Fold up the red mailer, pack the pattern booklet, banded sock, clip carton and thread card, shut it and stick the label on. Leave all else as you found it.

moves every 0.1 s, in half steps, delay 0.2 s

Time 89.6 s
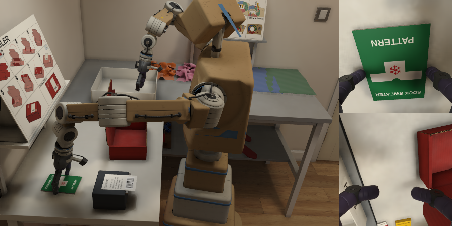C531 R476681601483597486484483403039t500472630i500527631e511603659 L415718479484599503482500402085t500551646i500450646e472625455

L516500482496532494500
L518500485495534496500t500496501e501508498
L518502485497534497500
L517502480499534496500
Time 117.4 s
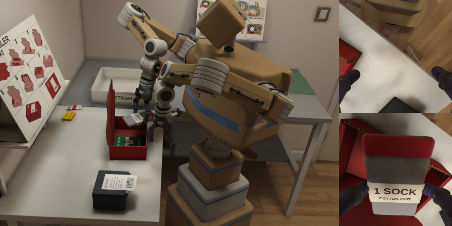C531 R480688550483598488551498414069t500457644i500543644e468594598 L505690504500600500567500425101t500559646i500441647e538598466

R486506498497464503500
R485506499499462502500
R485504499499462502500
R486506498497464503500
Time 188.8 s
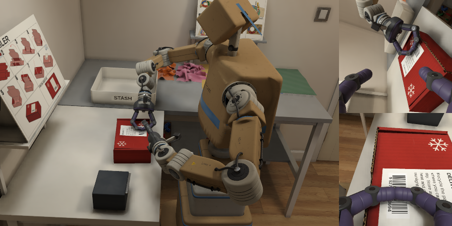C531 R484704548500564423400495496000t500494628i500504629e503659653 L493679511469521593542590493066t500541646i500459647e559646413

R451504496
R442504498
R440504497e483482474
R444504498
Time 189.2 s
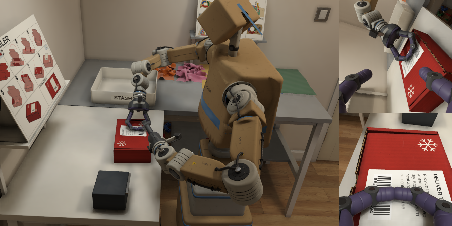C531 R475704547501564423400496495000t500493628i500503629e500657649 L493679511469521593542590493066t500541646i500459647e559646413

R448506500
R456506500
R464504501
R477506501
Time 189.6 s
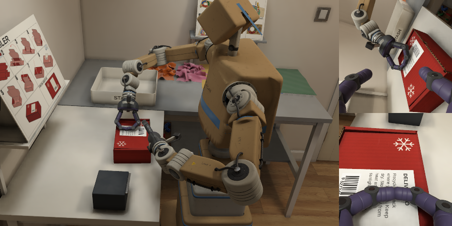C531 R466704546501564423400496495000t500493628i500503629e498654645 L493679511469521593542590493066t500541646i500459647e559646413

R486500504t500512493
R494468517t500504500i500491496 L501498503
R499432535t500486509i500515509
R506424565t500468513i500535512
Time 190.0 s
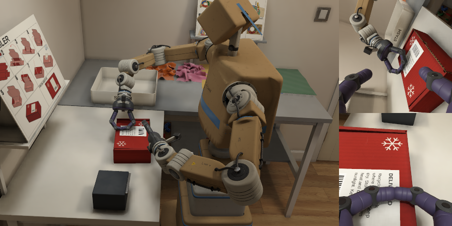C531 R461703546501564423400496495000t500493628i500503630e496653642 L493679510469521593542590494066t500541646i500459647e559646413

R510438590t500472511i500536511
R513452601t500478505e527466576
R512456599i500512501e528466568
R509460589t500496500
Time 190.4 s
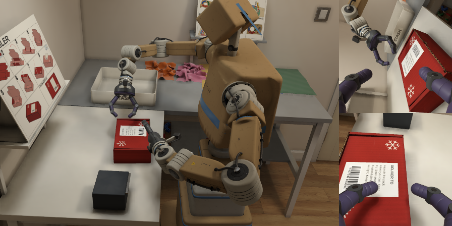C531 R462689563500564423400495496056t500463642i500536643e500645657 L493679511469521593542590493066t500541646i500459647e559646413

R507466574
R507474557t500499500
R506482540
R505490523
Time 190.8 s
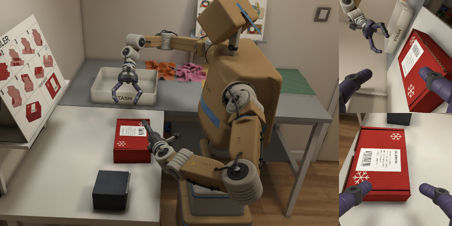C531 R463682578500564423400495496065t500459642i500541643e506640667 L493679511469521593542590493066t500541646i500459647e559646413

hold
hold
hold
hold
hold
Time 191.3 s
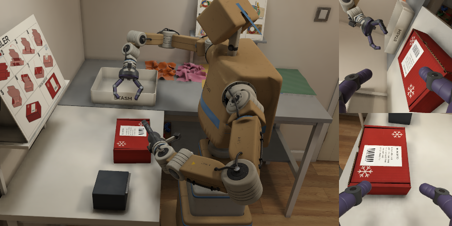C531 R464681581501564423400496495066t500458642i500541643e507640669 L493679511469521593542590493066t500541646i500459647e559646413

R502496501 L504500501
hold
hold
hold
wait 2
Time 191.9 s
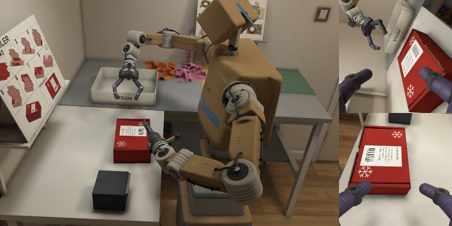C531 R464681581501564423400496495066t500458642i500541643e507640669 L493680511469521593542590493066t500541646i500459647e559646413

hold
hold
hold
hold
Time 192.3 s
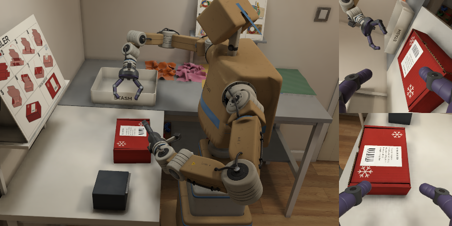C531 R464681581501564423400496495066t500458642i500541643e507640669 L493680511469521593542590493066t500541646i500459647e559646413

hold
hold
hold
hold
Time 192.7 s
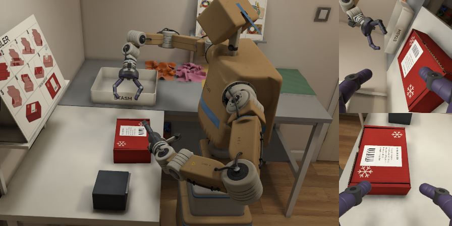C531 R464681581501564423400496495066t500458642i500541643e507640669 L493680511469521593542590493066t500541646i500459647e559646413

done
